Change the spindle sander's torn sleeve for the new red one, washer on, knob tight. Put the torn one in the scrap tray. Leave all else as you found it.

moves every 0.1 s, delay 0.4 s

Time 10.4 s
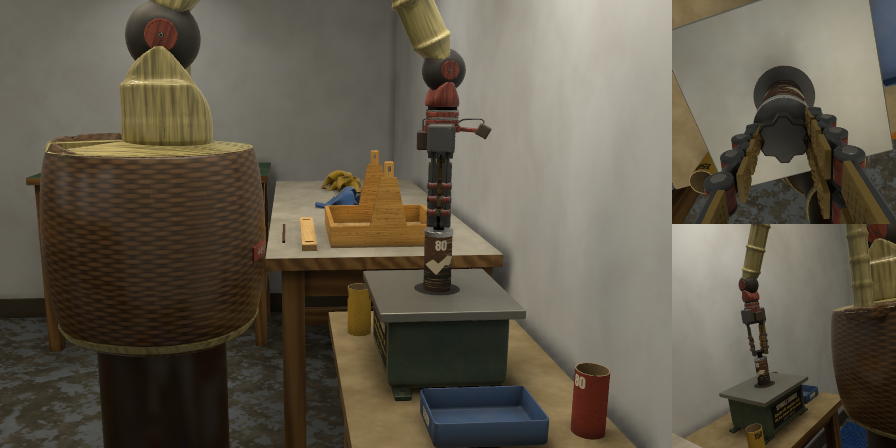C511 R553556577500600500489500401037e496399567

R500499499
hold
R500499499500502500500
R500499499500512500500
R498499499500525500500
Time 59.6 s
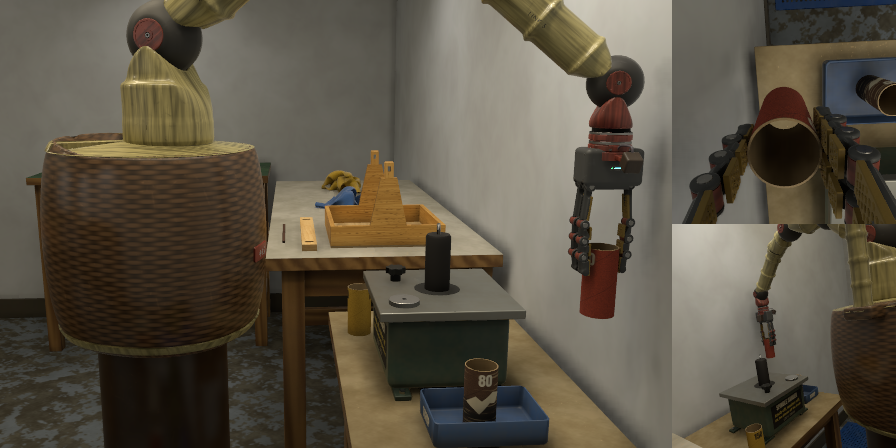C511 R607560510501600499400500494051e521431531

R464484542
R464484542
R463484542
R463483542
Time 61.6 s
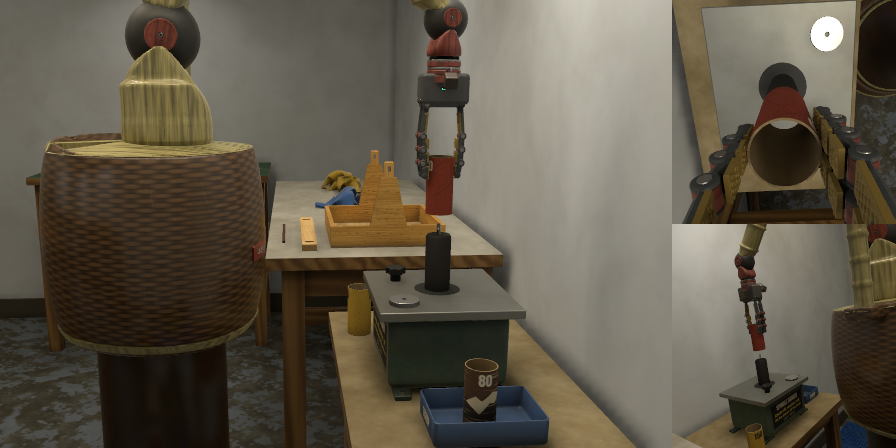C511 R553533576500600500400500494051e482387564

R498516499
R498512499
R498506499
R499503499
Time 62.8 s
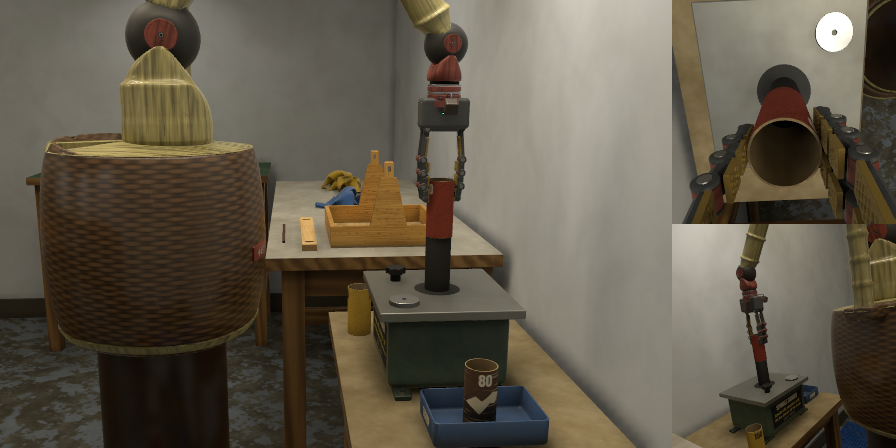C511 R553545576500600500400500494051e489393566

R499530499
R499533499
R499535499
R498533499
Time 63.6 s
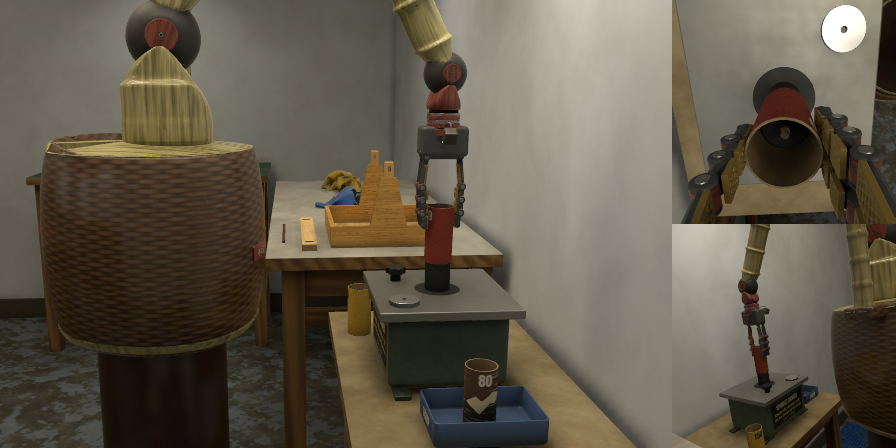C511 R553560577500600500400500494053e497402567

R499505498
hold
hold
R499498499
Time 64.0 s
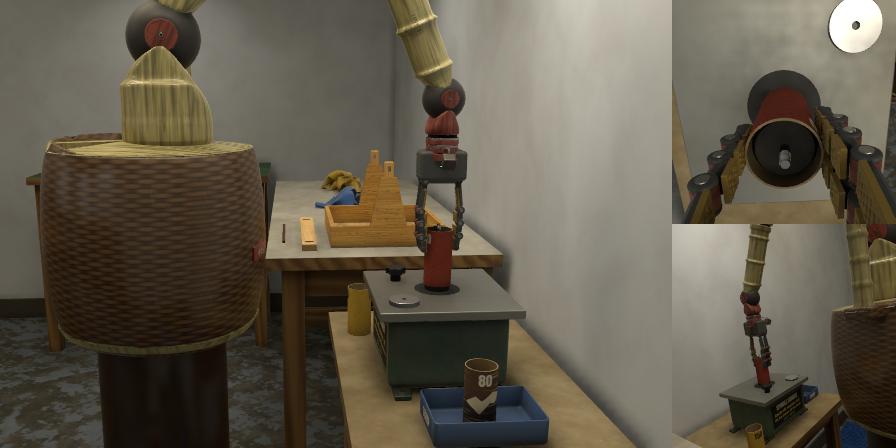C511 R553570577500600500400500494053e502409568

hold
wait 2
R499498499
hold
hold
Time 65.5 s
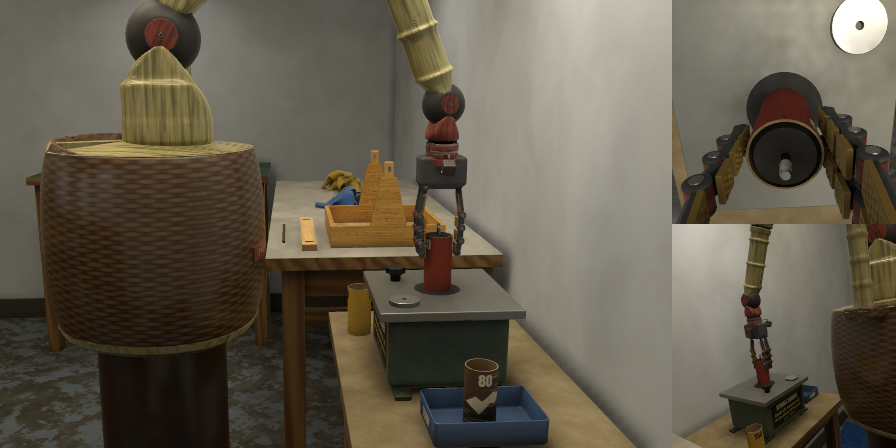C511 R553572576500600500400500494063e503411568

R499478499
R499464499
R496456497
R490457489
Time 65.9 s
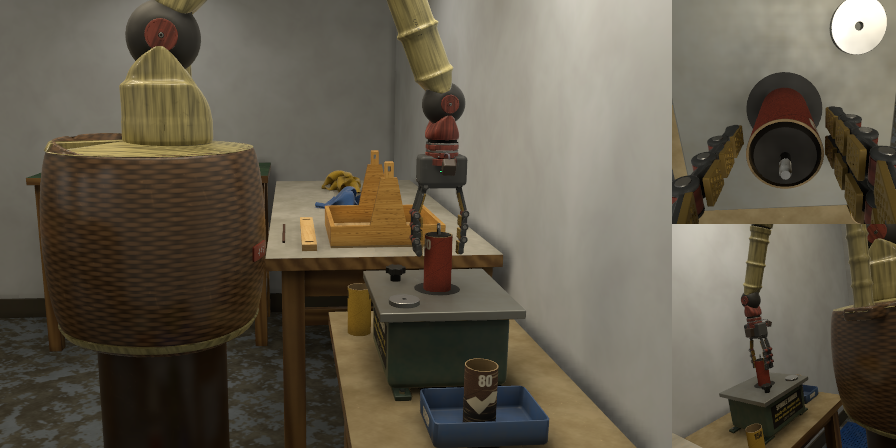C511 R553572576500600500400500494071e503410568

R482466478
R474480467
R469492460
R467502458
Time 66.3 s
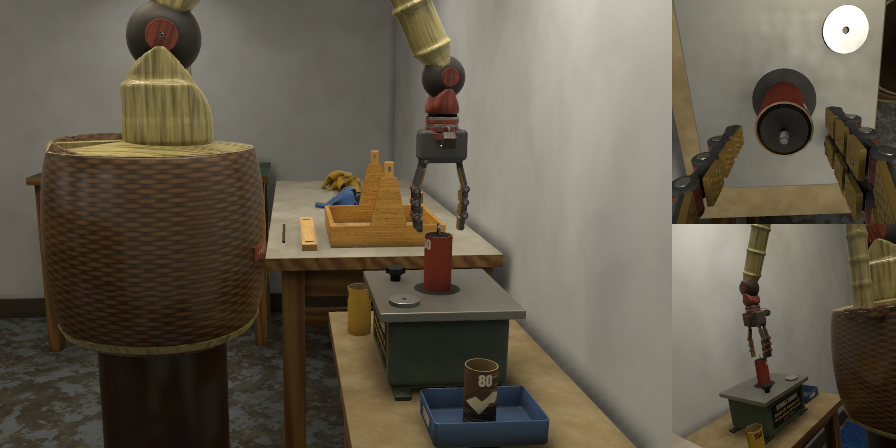C511 R553557576501600500400501494071e496402567

R469508461
R477524473
R488540487
R496549496
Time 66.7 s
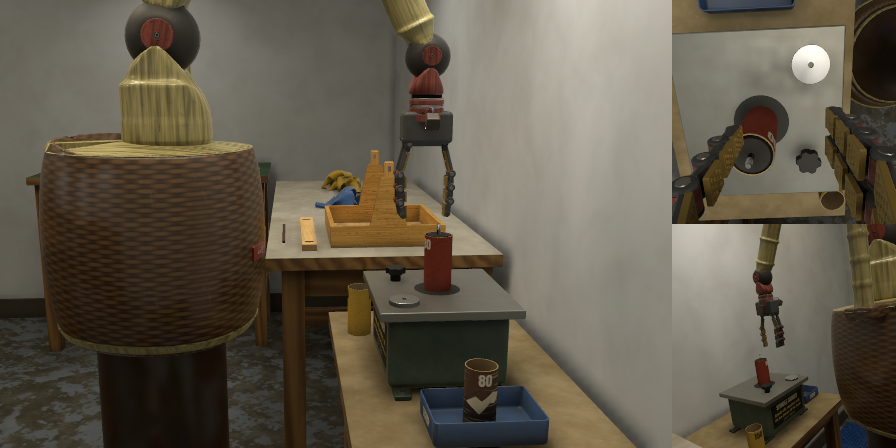C511 R542551562501600500400501494071e487393560

R499546499
R499534499
R497522499
R497509499
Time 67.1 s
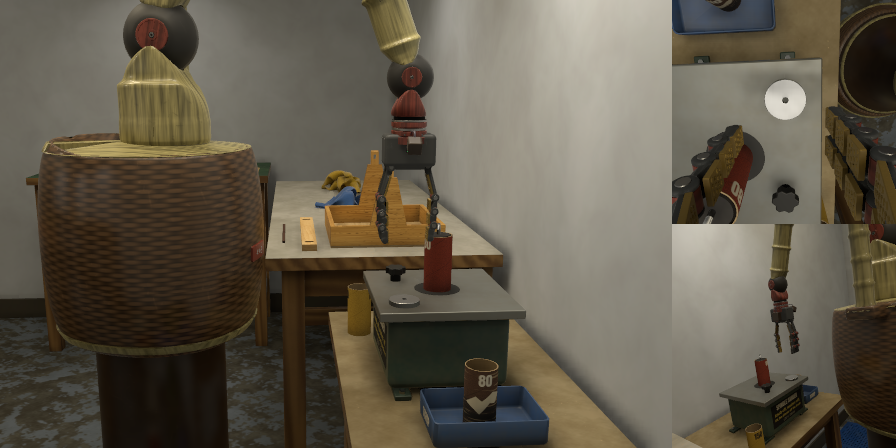C511 R534563553500600500400500494071e489397554

R498502500
hold
hold
hold
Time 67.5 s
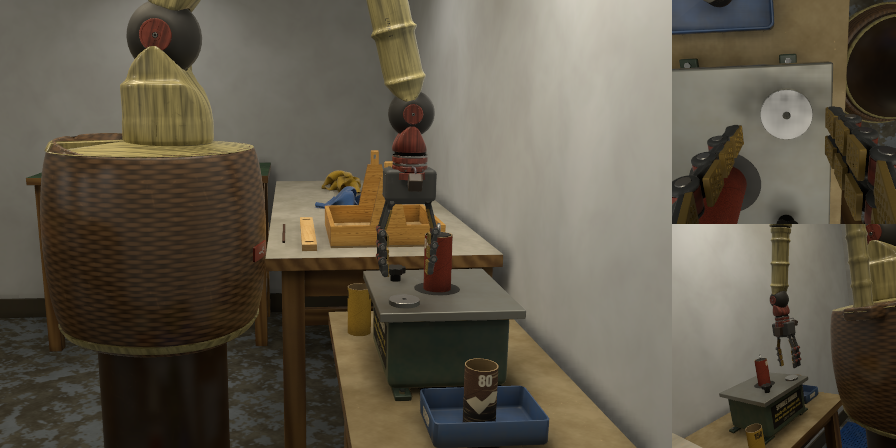C511 R534576553500600500400500494071e498408553

hold
R498507499
R497516499
R497522499
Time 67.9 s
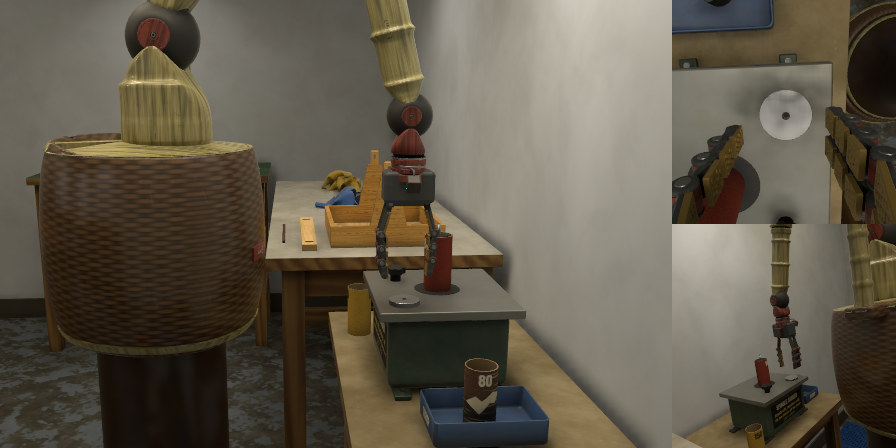C511 R535577553500600500400500494071e499409554

R498521499
R499518499
R498514499
R499508499
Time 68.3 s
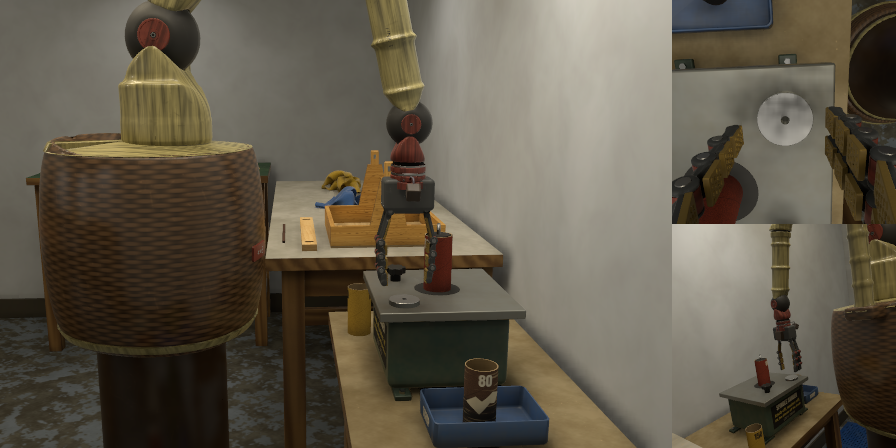C511 R534581553500600500400500494071e501411553

hold
hold
hold
R498498500500500500476
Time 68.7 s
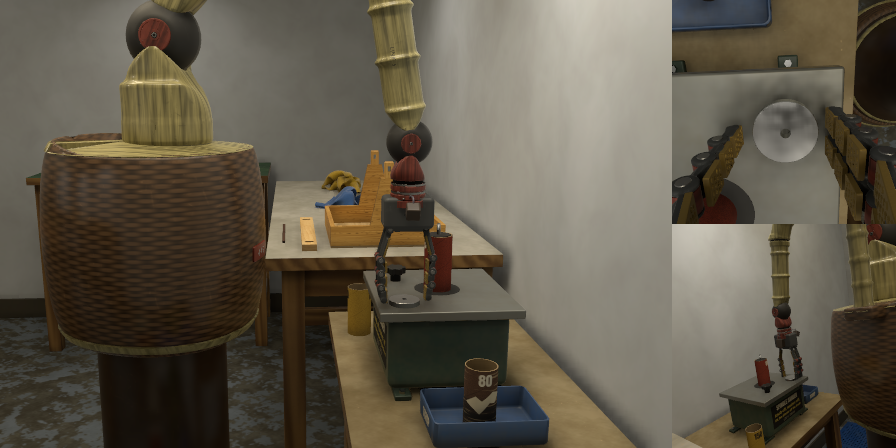C511 R534589553500600500400500494071e505418553

hold
hold
R499499499
hold
hold
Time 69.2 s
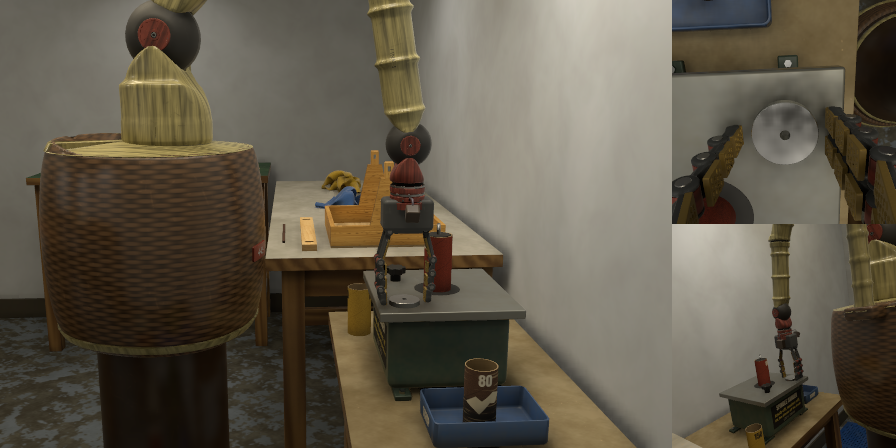C511 R534589553500600500400500494071e506419553

hold
hold
hold
R499488499
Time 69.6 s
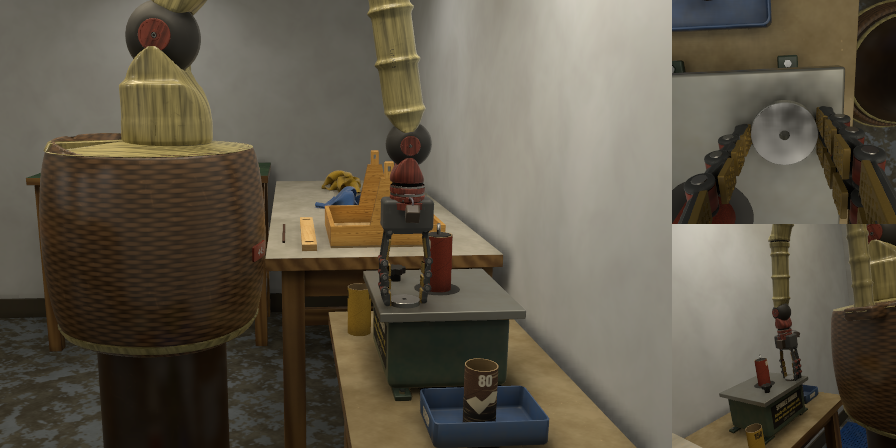C511 R534589553500600500400500494056e506419553

R499476500
R499460500
R499450499
R500444499
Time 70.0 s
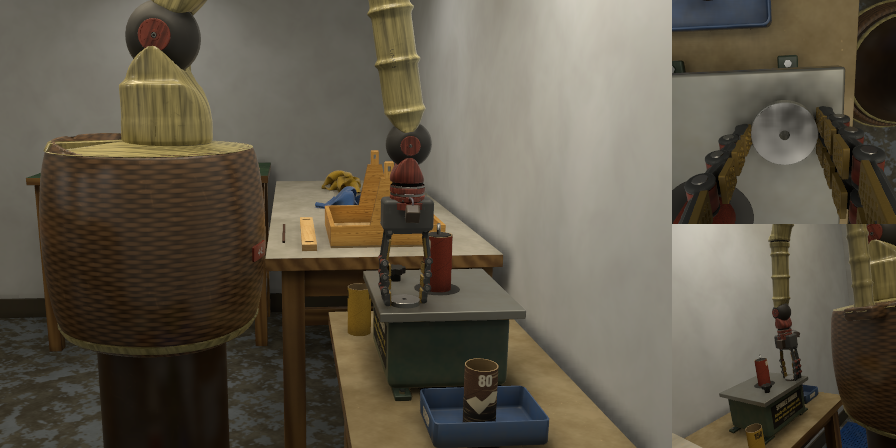C511 R534589553500600500400500494056e506419553

R499443500
R502443502
R506446507
R517463521
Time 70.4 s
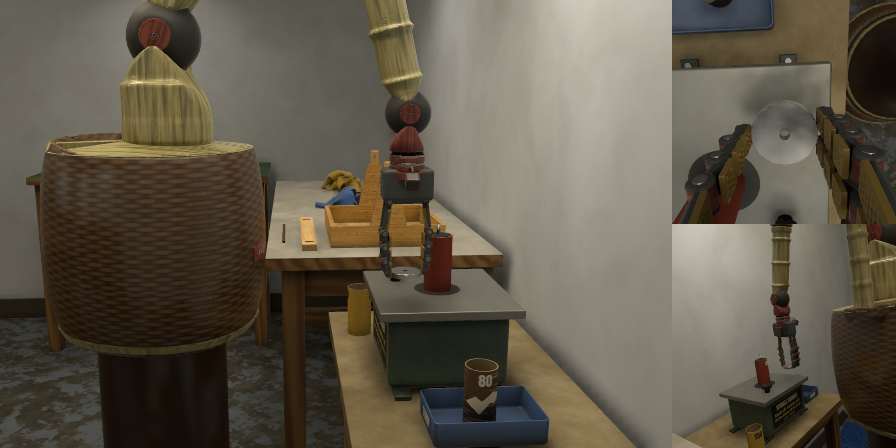C511 R534573553501600500400501494056e498407554

R528482535
R534495543
R533499542
R526502533
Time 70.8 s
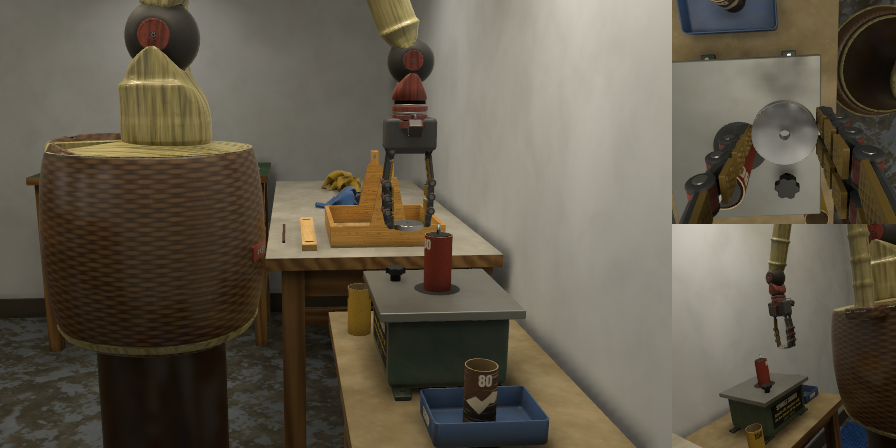C511 R536551555501600500400501494056e484392554

R516505522
R507509511
R502510504
R500508501
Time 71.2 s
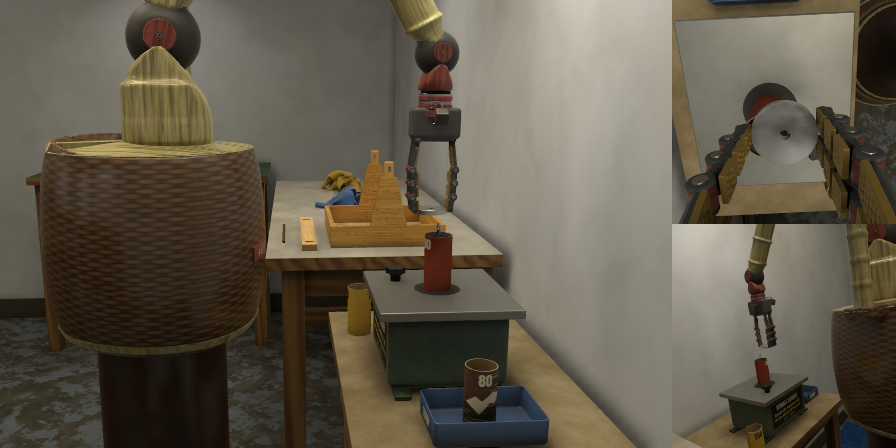C511 R549549572499600499400499494056e488394563

hold
hold
R498498499
hold
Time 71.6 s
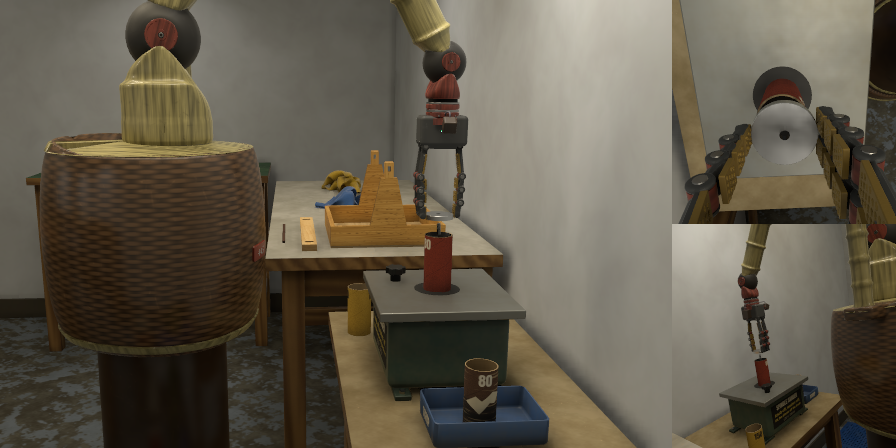C511 R553553576500600500400500494056e493398566

hold
hold
R499498498
hold
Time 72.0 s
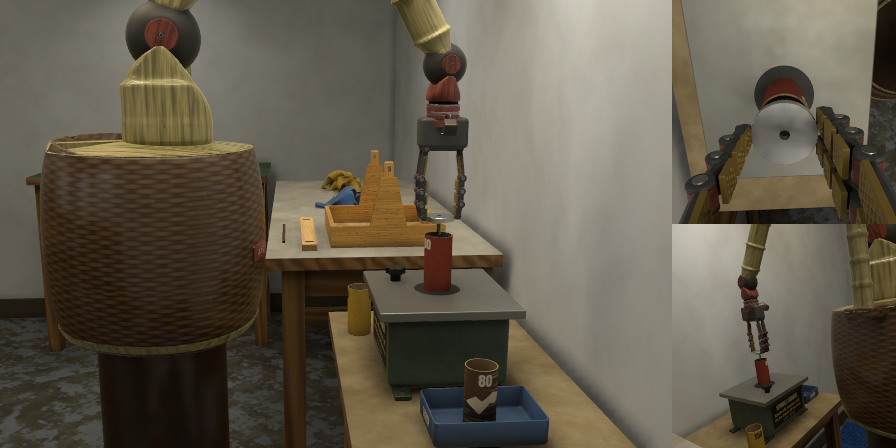C511 R553554577500600500400500494056e493398567

hold
hold
R498499499
R498500500
R498501500
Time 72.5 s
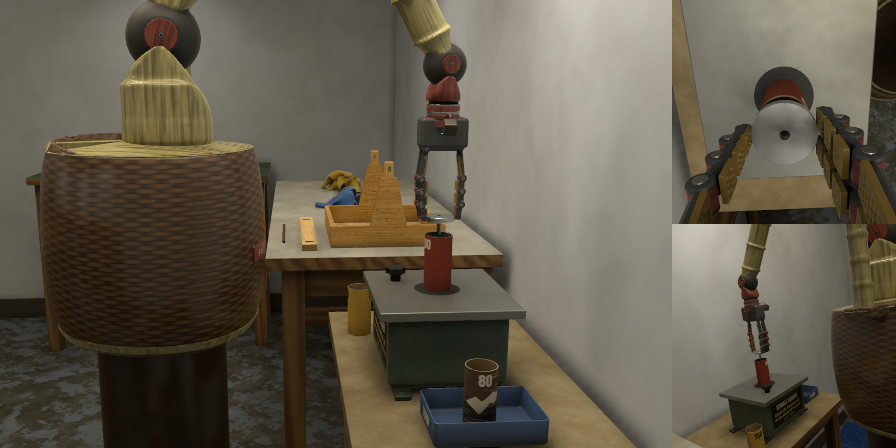C511 R553554576500600500400500494056e493398566

R499502500
R499504499
R499504499
R498504499
R498503499
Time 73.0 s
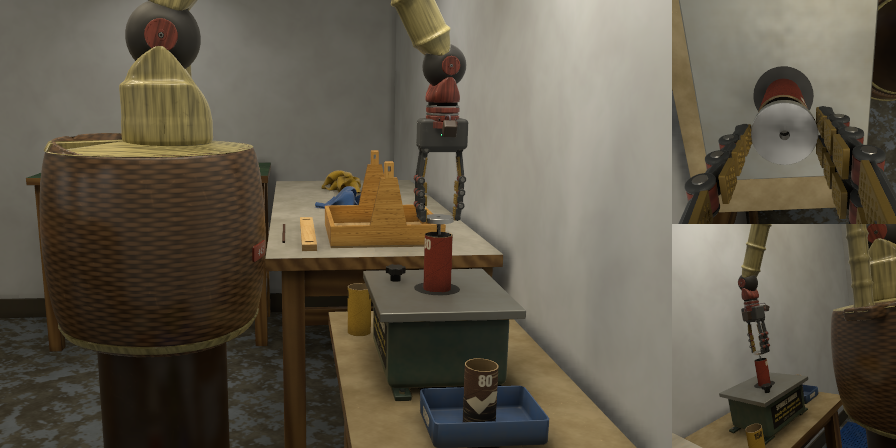C511 R553555576500600500400500494056e494399567

R498503499
R499503499
R499504499
R499504499
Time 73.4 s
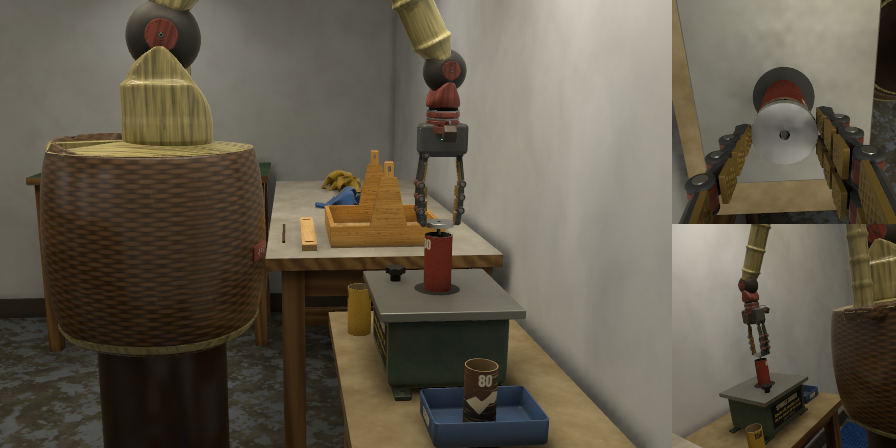C511 R553557576500600500400500494056e495400567

R499498499
hold
hold
hold
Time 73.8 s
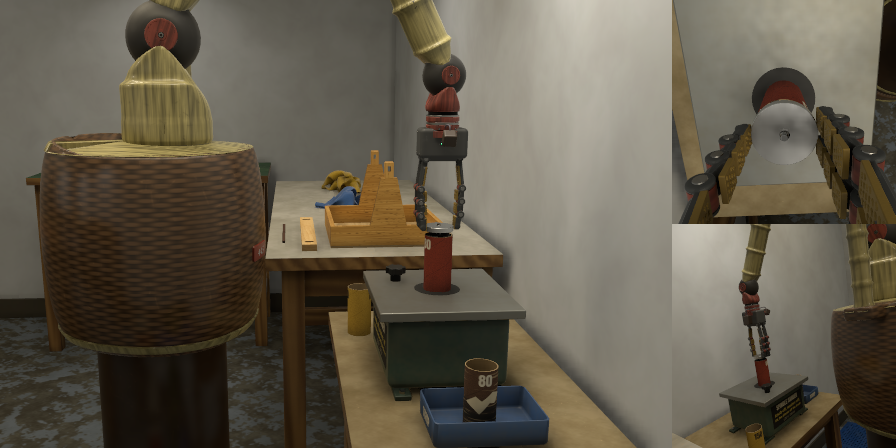C511 R553559576500600500400500494056e496401567

hold
hold
hold
R498499499
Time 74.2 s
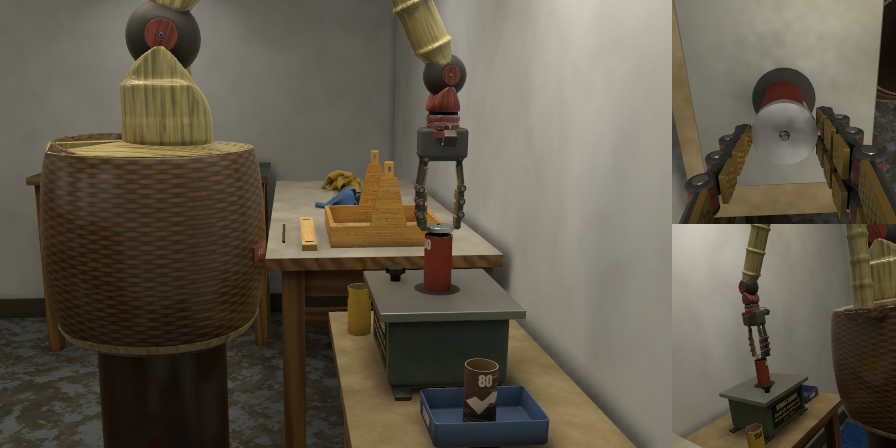C511 R553559576500600500400500494056e496402567

R498500500
hold
hold
R499498501
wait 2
R499498501
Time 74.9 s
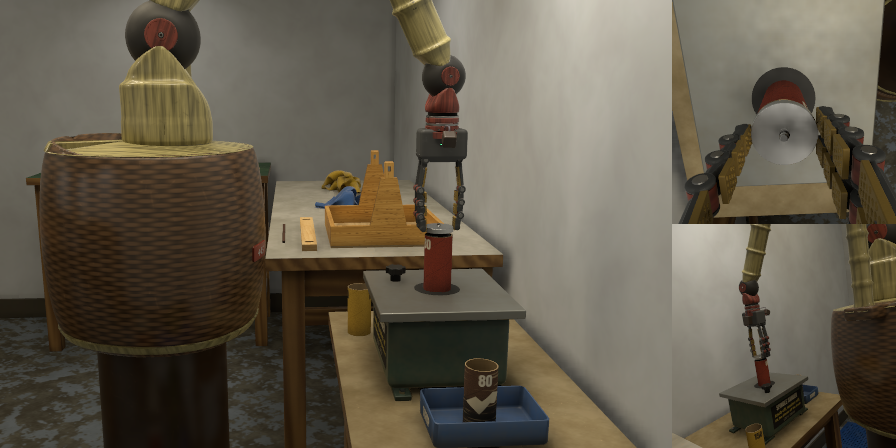C511 R553559576500600500400500494056e496402567

R499498500
hold
R498499499
R498501499
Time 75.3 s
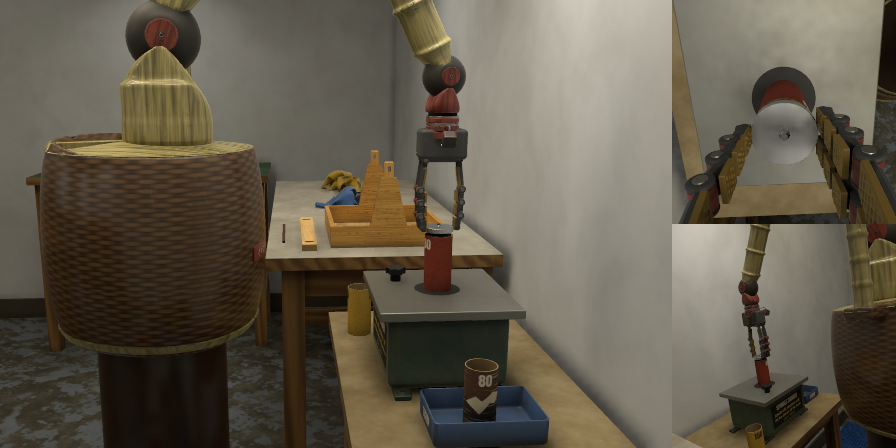C511 R553559577500600500400500494056e496402567

R498503499
R499503499
R499502499
hold
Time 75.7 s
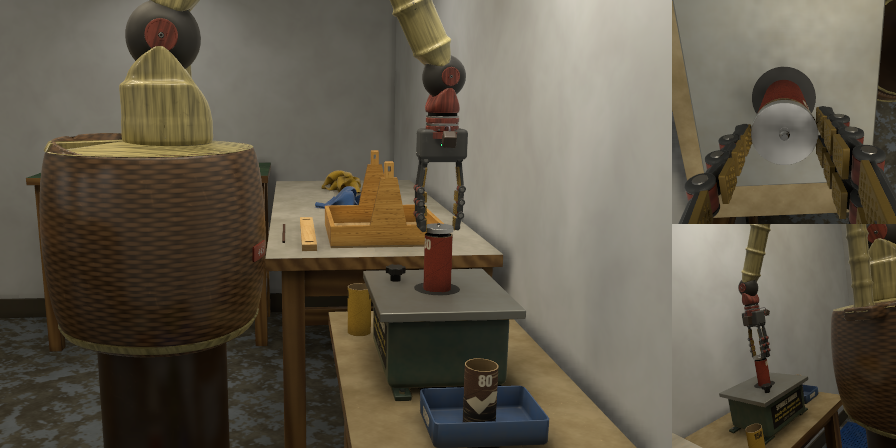C511 R553559577500600500400500494056e496402567

hold
R499499499500500500512
hold
hold
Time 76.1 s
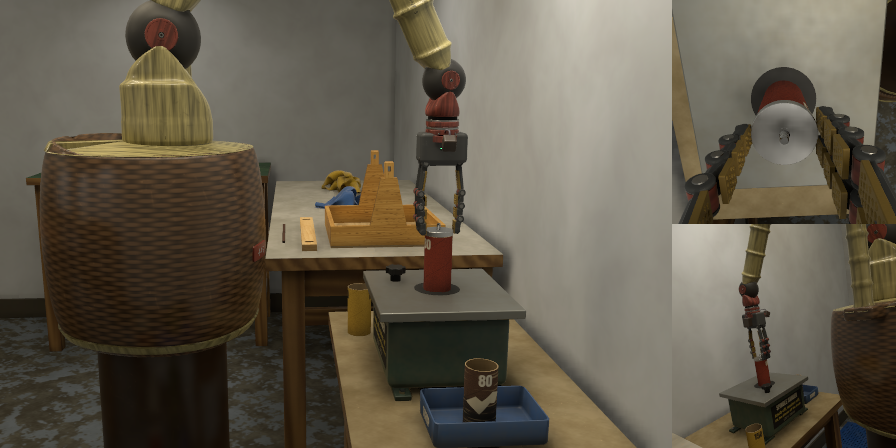C511 R553561577500600500400500494056e497403567

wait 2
R499496500
R498488500
R497479500500498500490
R493474503500489500500
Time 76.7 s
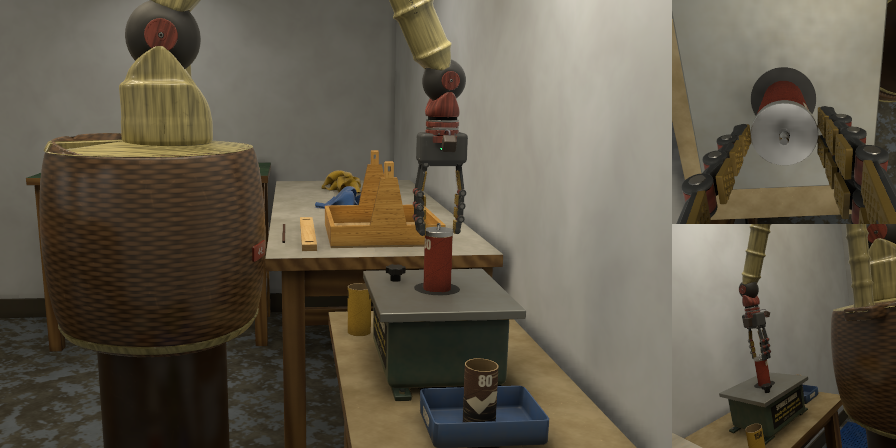C511 R553561577500600500400500494062e497403567

R488475507500478500500
R483483510501468500500
R481493512501463500500
R480499513500461500500
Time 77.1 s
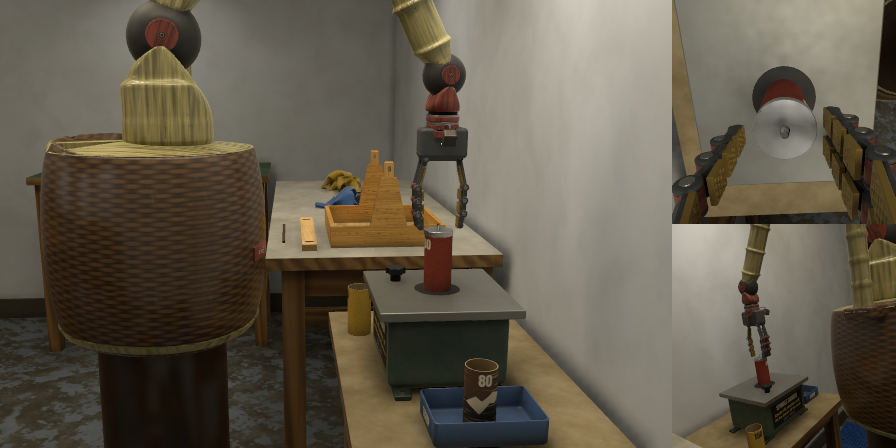C511 R553557577500600500400500493068e495400567

R480499513500460500500
R481498513500460501500
R480498512501461501500
R480499512501461500500
